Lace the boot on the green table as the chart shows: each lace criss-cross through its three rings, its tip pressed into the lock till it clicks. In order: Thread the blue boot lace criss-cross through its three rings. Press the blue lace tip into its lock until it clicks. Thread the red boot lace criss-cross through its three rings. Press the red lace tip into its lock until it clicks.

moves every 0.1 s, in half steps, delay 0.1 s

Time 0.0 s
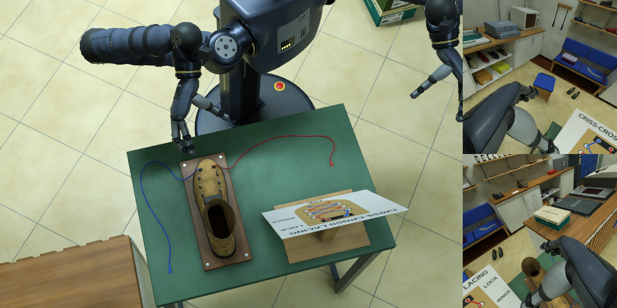C566 R493800391557568453431507428096t515488623i521606624m504606625r487607622l472604602e420810459 L628800410460568438412490547096t515512623i521394624m504394625r487393622l472396602e659817505

hold
R500496500 L500496500
R500484500e500484500 L500484500e500484500
R500468500e500468500 L500468500e500468500
R500456500e500458500 L501456502e500458500
R499450503e502454499 L501450502e499454498
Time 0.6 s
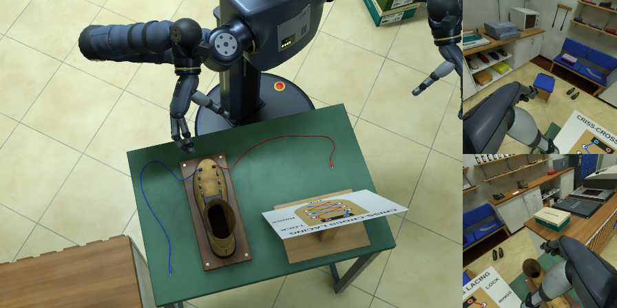C566 R493794391557568453431507428096t515488623i521606624m504606625r487607622l472604602e421804458 L628794410460568438412490547096t515512623i521394624m504394625r487393622l472396602e659811504

R501448502e502452499 L500448500e498452497
R500456500e500456500 L500454500e499456498
R500458500e498458501 L498458501e500458500
R500458500e500458500 L498460501e501458502
R500460500e500460500 L500460500e501458502
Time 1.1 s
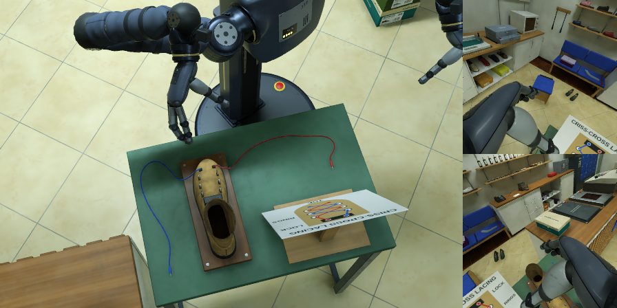C566 R493781391557568453431507428096t515488623i521606624m504606625r487607622l472604602e421792458 L628781410460568438412490547096t515512623i521394624m504394625r487393622l472396602e659798504

R500460500e500460500 L500458500e500458500
R500460500e500460500 L500460500e500460500
R500470500e498466501 L500470500e504466502
R501484502 L501486502e503484501
Le501494502
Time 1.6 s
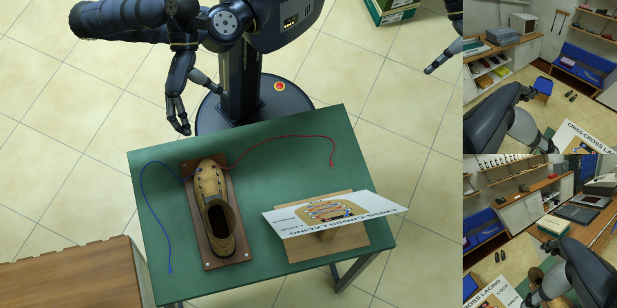C566 R493773391557568453431507428096t515488623i521606624m504606625r487607622l472604602e420783459 L628772410460568438412490547096t515512623i521394624m504394625r487393622l472396602e659789504

hold
hold
L499498498
hold
B496500501
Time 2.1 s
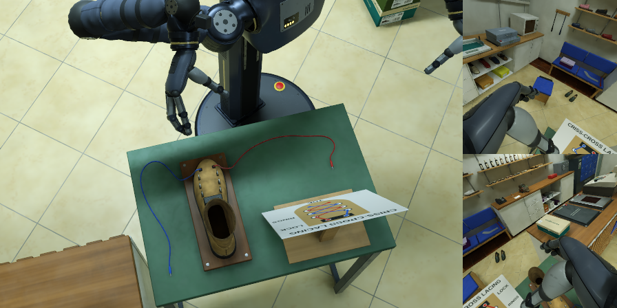C566 R493773391557568453431507428096t515488623i521606624m504606625r487607622l472604602e421783459 L628773410460568438412490547096t515512623i521394624m504394625r487393622l472396602e659789505

B487500504
B476500509
B464500513
R492496510 B454499516
B446499518
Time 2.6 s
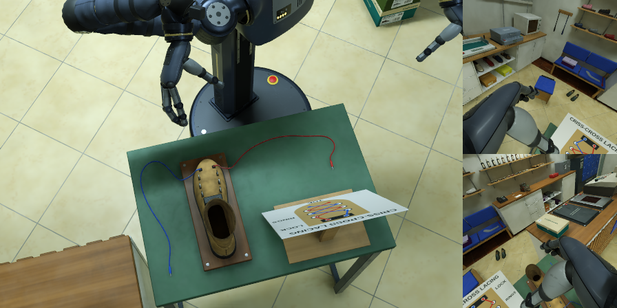C566 R488773401558568455434507425096t515488623i521606624m504606625r487607622l472604602e413783466 L623773425462568437411490544096t515512623i521394624m504394625r487393622l472396602e650789521

B441499519
B437499520
R500500500 L498500501 B435499522
L499498503 B435499522
B438499522
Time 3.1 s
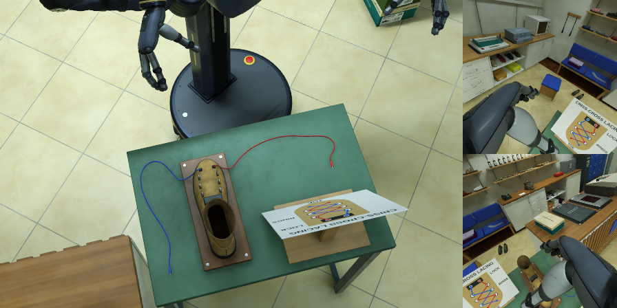C566 R474773424562568460440507420096t515488623i521606624m504606625r487607622l472604602e395783483 L607772458467568434407490536096t515512623i521394624m504394625r487393622l472396602e627789555

B443499520
B450499517
R501502494 L503504493 B459499513
B469499509
B481500505
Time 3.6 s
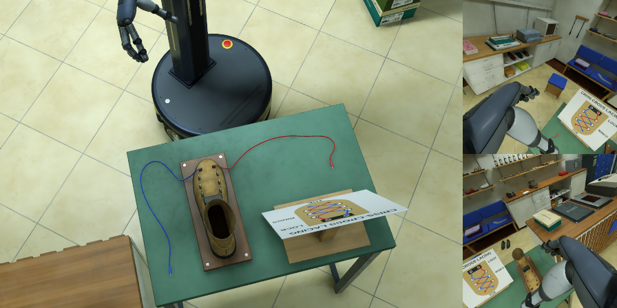C566 R463773440564568464445507417096t515488623i521606624m504606625r487607622l472604602e381783493 L593772483471568432405491531096t515512623i521394624m504394625r487393622l472396602e608789580

hold
B503500494
B510500483
B517499470
L498500497 B524499459
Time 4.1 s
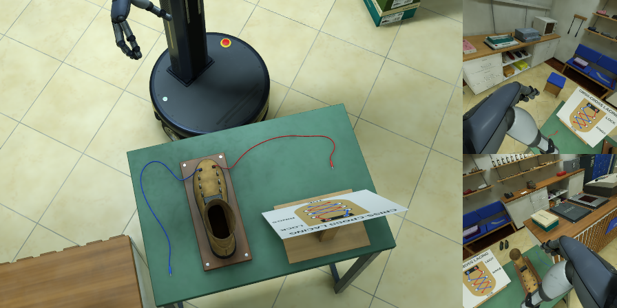C566 R459773440562568461441507419096t515488623i521606624m504606625r487607622l472604602e379783497 L591772476468568434407490535096t515512623i521394624m504394625r487393622l472396602e610789573

B530498450
R499502496 B534498441
B539497434
R499500498 L501500497 B542497429
L498500497 B544497425
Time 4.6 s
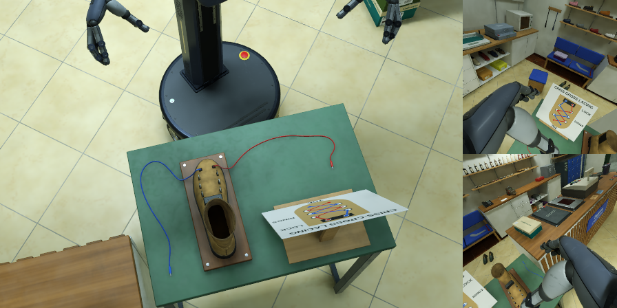C566 R442773434551568447424507435096t515488623i521606624m504606625r487607622l472604602e377783508 L579772438453568443418490556096t515512623i521394624m504394625r487393622l472396602e619789528

B544497424
B544497424
R498500501 B542497427
B539497432
B535497440
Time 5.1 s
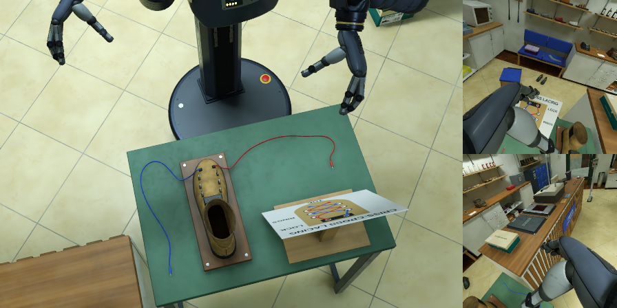C566 R420773432535568435409507459096t515488623i521606624m504606625r487607622l472604602e378783522 L552773397439568458436490577096t515512623i521394624m504394625r487393622l472396602e616789473

B531498449
B525498459
R501498502 L502498503 B518499469
R502498503 L503498505 B511499480
R503498505
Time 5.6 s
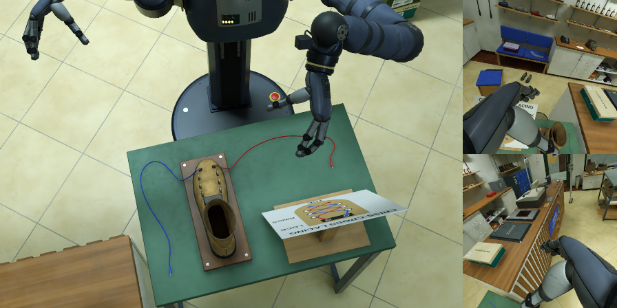C566 R408773432525568431404507472096t515488623i521606624m504606625r487607622l472604602e380783527 L535773380434568467448490585096t515512623i521394624m504394625r487393622l472396602e609789446

L505498507
R502498503
L501498502
hold
hold
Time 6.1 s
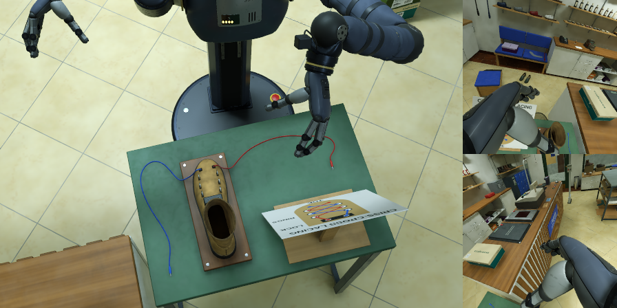C566 R409773433525568431404507473096t515488623i521606624m504606625r487607622l472604602e381783528 L535772380434568467448490585096t515512623i521394624m504394625r487393622l472396602e609789446

hold
hold
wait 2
B500500500
Li499500500m500507500r500502500
Li497500500m500533494r500520501l501508504
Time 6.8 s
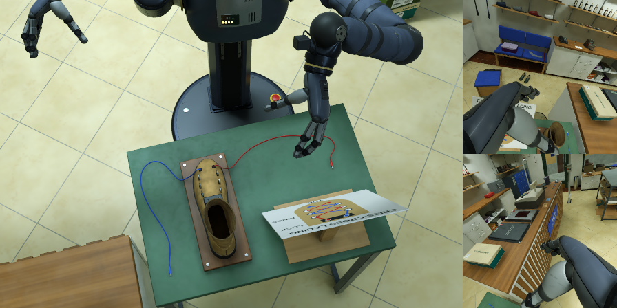C566 R408773433525568431404507473096t515488623i521606624m504606625r487607622l472604602e381783528 L534772380434568468448490585096t515512623i521394624m504394625r487393622l472396602e609789446

Li495500500m501555473r501551487l503537506
Li495500500m502551457r502562458l507561486
Lm502528461r502542447l506553460
Lr502516462l505527456
Lm500503492r501502486l501504474
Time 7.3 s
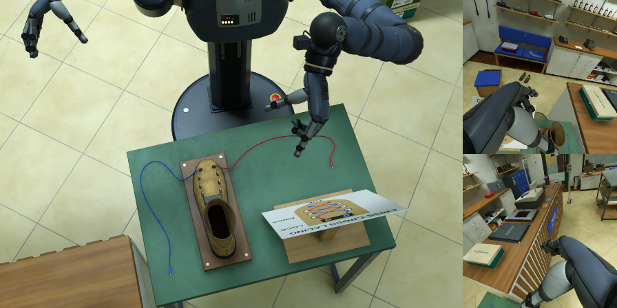C566 R408773433525568431404507473096t515488623i521606624m504606625r487607622l472604602e381783528 L534772380434568468448490585072t515512623i515395624m506456582r489460576l479461579e609789446

Lm500500494r500500498l500500491
Lr500500498
Rm500498500 Ll500500498
Ri498500500m500481499r500489501l500498501 Lr500500498l500500498
Ri496500500m500456485r500458494l502476507 Lr500500498
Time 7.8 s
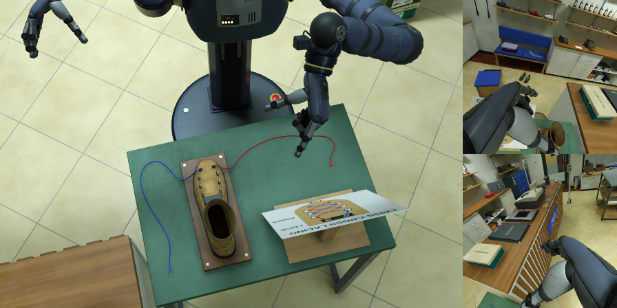C566 R408773433525568431404507473096t515488623i521606624m504605625r487606622l472604602e380783528 L534772380434568467448490585072t515512623i515395624m506456574r490461568l479461562e609789446

Ri495500500m502445462r502437467l506446496 Ll500500498
Rm502459456r503449447l507439468 Lr500499499
Ri498500500m502482469r502476457l505461455
Rl501489465
Rm500499494r500500496l500501484
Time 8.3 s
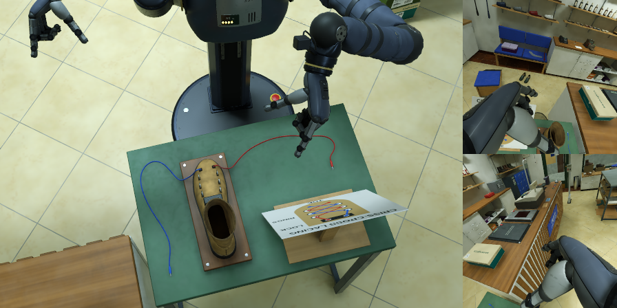C566 R408773433525568431404507473071t515488623i516605624m506544580r490539572l479538570e381783528 L534772380434568467448490585072t515512623i515395624m506456574r490460566l478461560e609789446

Rm500500495r500500498l500501494
Rr500501495l501500497
hold
hold
hold
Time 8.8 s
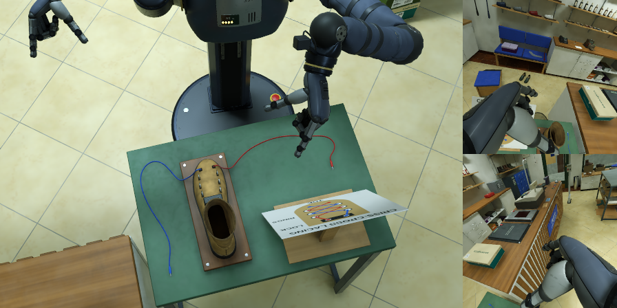C566 R408773433525568431404507473072t515488623i516605624m506544574r490540566l479539560e381783528 L534772380434568468448490585072t515512623i515395624m506456574r490460566l478461560e609789446

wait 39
R499498496
R498498489498498501500
R496496483498496501500e489508476
R494496477497496502500e485512467
R493496468496494505500e484512462
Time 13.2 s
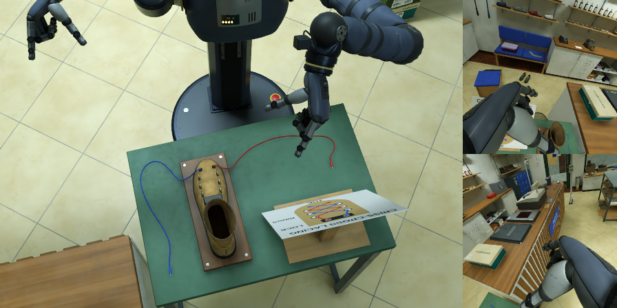C566 R408772430526567430405506471072t515488623i515605624m506544574r490540566l479539560e378784524 L535772380434568467448490585072t515512623i515395624m506456574r490460566l478461560e609789446

R492496460496494505500e483512454
R493494454495494503500e481516443
R493496447495494503500e480520436
R490500439495494503500e482526428
R491502434494494502500e484532424
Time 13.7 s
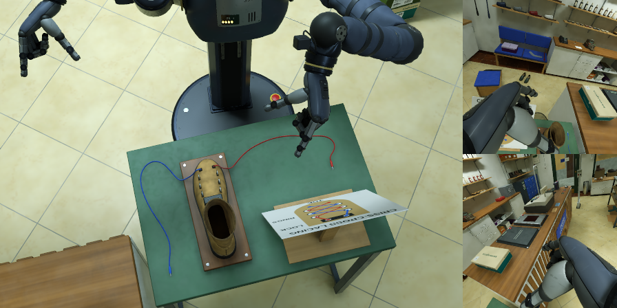C566 R405771416528565430407501465072t515488623i515606624m506544574r490540566l479539560e373789508 L535772380434568467448490585072t515512623i515395624m506456574r490460566l478461560e609789446

R492506428494492502500e488538419
R493512422494494502500e494542412
R497520417497496502500e499548406
R501528412497496502500e507552403
R504536410e515560405
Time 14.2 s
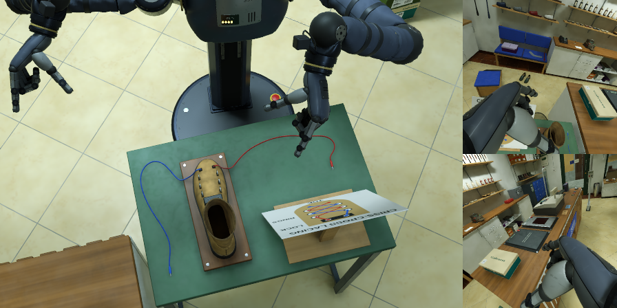C566 R404775395531563429409498459072t515488623i515606624m506544574r490540566l479539560e372801483 L534772380434568467448490585072t515512623i515395624m506456574r490460566l478461560e609789446

R509544409499498498500e523562407
R513554409e533564410
R517564411502500499500e543572410
R524572414504502499500e552574413
R531580418507502500500e560572421
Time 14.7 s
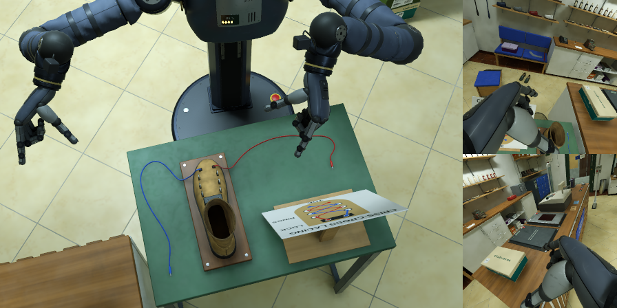C566 R407791370532564431409500458072t515488623i515606624m506544574r490540566l479539560e382820458 L534772380434568467448490585072t515512623i515395624m506456574r490460566l478461560e609789446

R539588423510502500500e566574431
R545594431512502499500e574574438
R552598438513504501500e578574447
R559598448513504501500e582570454
R563598457516502502500e585568464
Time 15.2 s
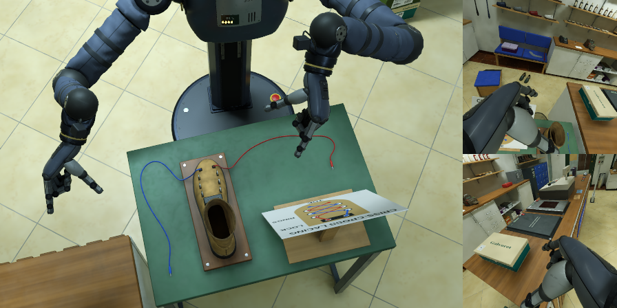C566 R420817352531572438409505460072t515488623i515606624m506544574r490540566l479539560e402840442 L534772380434568467448490585072t515512623i515395624m506456574r490460566l478461560e609789446

R566596465516500502500e585562471
R567592474517500503500e585556479
R568588483517500503500e585550486
R568582490515500504500e579544492
R567574495515500504500e573538496
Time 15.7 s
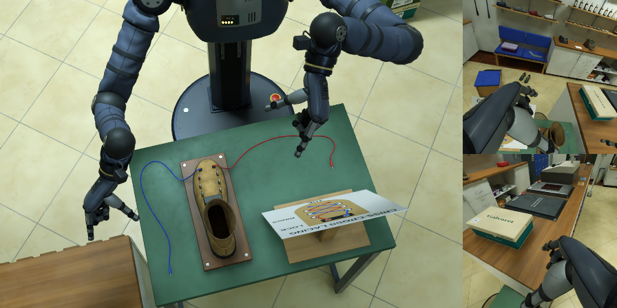C566 R438842346530581450408509461072t515488623i515606624m506544574r490540566l479539560e425854437 L534772380434568467448490585072t515512623i515395624m506456574r490460566l478461560e609789446

R562566499514498503500e569532499
R557556502512498504500e563528503
R552550506511498505500e554524504
R545542506509498503500e547518505
R536532507508498502500e538514506
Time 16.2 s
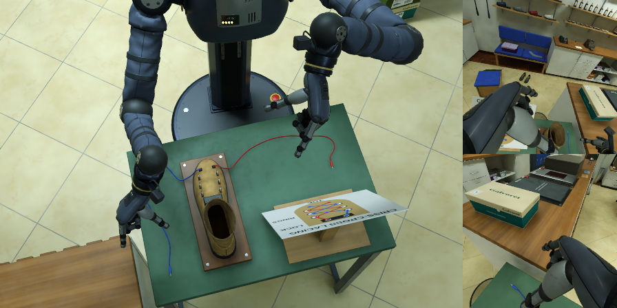C566 R453858347528587460409511460072t515488623i515606624m506544574r490540566l479539560e441861437 L535772380434568468448490585072t515512623i515395624m506456574r490460566l478461560e609789446

R528524505506500501500e529510504
R518516505504500502500e519506504
R509508503
hold
hold
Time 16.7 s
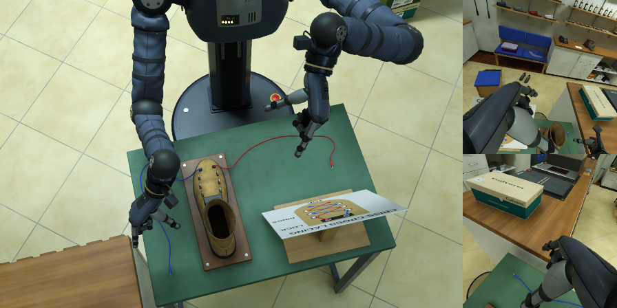C566 R457861348527589463409511460072t515488623i515606624m506544574r490540566l479539560e445863438 L534772380434568467448490585072t515512623i515395624m506456574r490460566l478461560e609789446

hold
R501504497t500503501i500497501 L498516504497502499500t500497501i500508502
R504512495t500511501i500489501 L494536509496504498500t500489502i500517500
R506522491t500511501i500489501 L490564514492508496500t500489501i500516497
R507528488t500512500i500487497 L485586517488512493500t500488500i500512491
R508532487t500509496i500487488 L483602521487514492500t500491497i501512484
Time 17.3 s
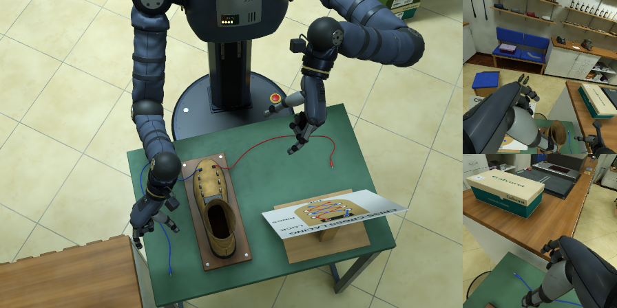C566 R458865346527589463409511460055t515498624i516594625m506544574r490540566l479539560e446864439 L533783382434568467452496587052t515502625i515412623m506456574r490460566l478461560e613799447

R508534487502498499500t500511490i500486483e493500500 L481606525487514495500t500490491i501511486e531566520
R509534484t501512483i501489486e483494497 L479608526487514495500t500488483i501510492e529566524
R509530482t500509486i501490493e491494494 L478606525487514492500t500491485i501509498e521566524
R512528482500500500500t500511491i501490498 L477608523487512492500t501489490i502512500e515566521
R510528483t500511497i501488500 L477608520487512495500t501490497i501511500e511568524
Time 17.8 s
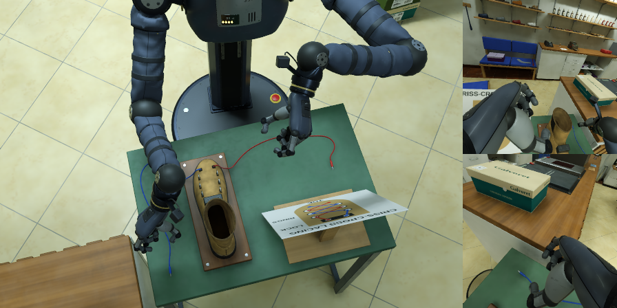C566 R461874342527589464409512460028t516516608i516573607m506544574r490540566l479539560e445863438 L527811389435568467464510593027t516485608i517429608m506456574r490460566l478461560e620817453

R510528486t501511499i500495500 L476608519487514495500t501489499i500505500e508570526
R506526491t501509500i500495501 L477606516488512493500t501491500i500503500e501564523
R504526495i500497500 L477600513489510495500t501493500
R501526497500500500500i500499500 L480592514492510496500t500497500
R502526499t500500498i501493497m500500499r500500499l500500499 L487584516493508497500t500499498i501507497m500500499r500500498l500499499
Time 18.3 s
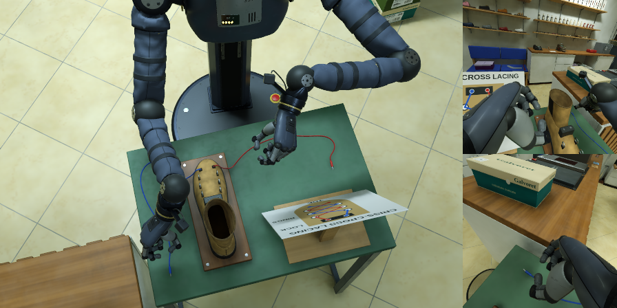C566 R463881339527589465409512460009t517530607i518564608m506543574r490540566l479539560e447864439 L521840393435568466475522594008t517470607i518438608m506456574r490460566l478461560e620834460

R503524498t500499500i500498500m500500501r500501500 L492576517493504497500t500500499i500501500m500500501r500500499e501544526
R503522498t501502499i501496499m501500500 L495568521496502498500t501497499i501504499m500501500
R501520497t502510496i502491496m500500498r500501498l500501498e490498500 L496560522496504498500t501490497i501507497m500500497r500500498l501500498
R499516498t501502500i500501500m500500501r500499500l500500501e483494497 L498546518t500499500i500499500m500499500r500500501l501501501
R499510498m500500501r500499501l500500501e486494497 L498530511t500501501i499495501m500500501
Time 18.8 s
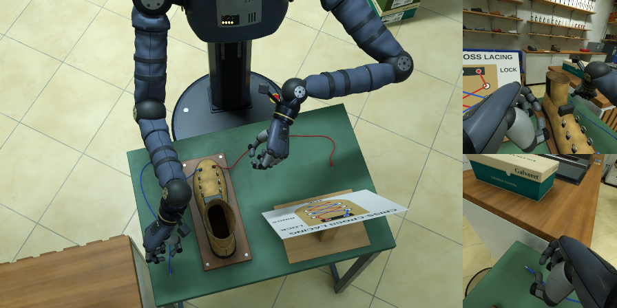C566 R463888338527589465409512460000t518535604i519556605m506543573r490541565l478539558e445864439 L519859398435568466480527594000t518464604i519445605m506457572r490460564l479460558e621844467

Rt499496503 L499514506m500500502
R500502500t499498501 Lm500500501
hold
hold
R500498500
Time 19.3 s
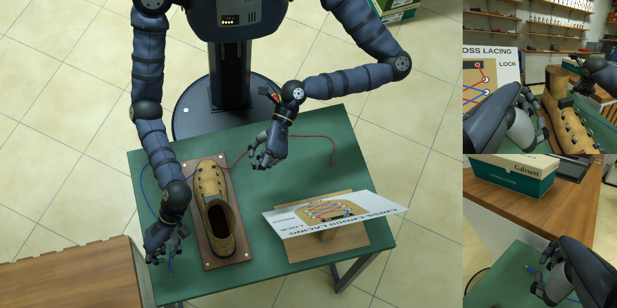C566 R463889338527589465409512460006t517532606i518562607m507543574r490540566l478539560e445864439 L519861399435568466480527594005t518467606i518438607m506456574r490460566l479461560e621845467

Re514506503
Re531510506
Re540512509
Re534510508
hold
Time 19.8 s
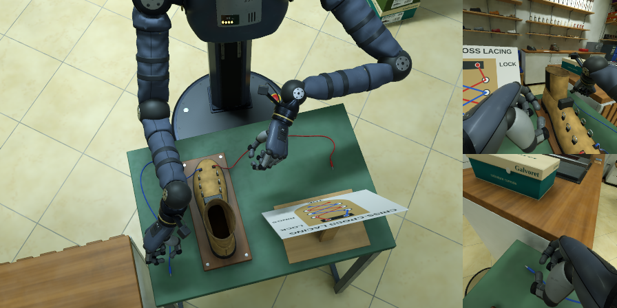C566 R463889338528589465409512460006t517532606i518562607m507543574r490540566l478539560e452866441 L519861399435568466480527594005t518467606i518438607m506456574r490460566l479461560e621845467

hold
R498500501 L498500501
R495508503
R493520505503500501500e485502503
R492530503e475500502
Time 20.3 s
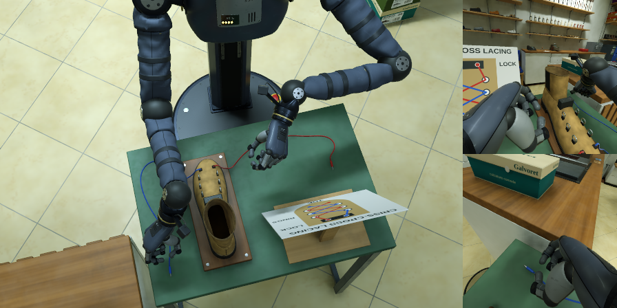C566 R463891339527590465409512460006t517532606i518562607m507543574r490540566l478539560e451867441 L519861400435568466480527594005t518467606i518438607m506456574r490460566l479461560e621846467

R493534500e472498502
R497534495e478494496
R502528489e493492490
R506520484
R507516486
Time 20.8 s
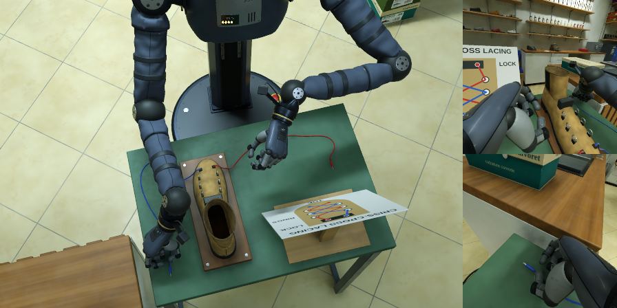C566 R462899337527590466409512460006t517532606i518562607m507543574r490540566l478539560e447865440 L519862400435568466480527594005t518467606i518438607m506456574r490460566l479461560e621846467

R505516489
R504514495
R503508498
R503504498
hold
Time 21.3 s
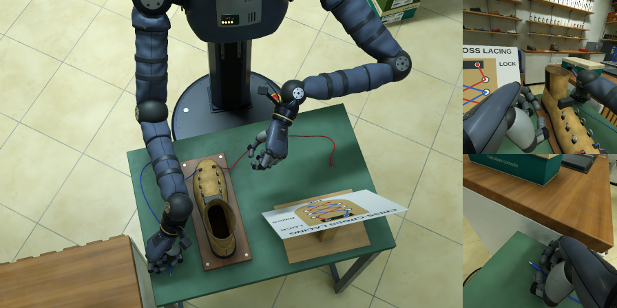C566 R463902335527590466409512460006t517532606i518562607m507543574r490540566l478539560e449864439 L519861400435568466480527594005t518467606i518438607m506456574r490460566l479461560e621846467

hold
Rt500504500i500497501
Rt500505500i500496501
Ri500496500
R500502500i500495500
Rt500501500i501495500
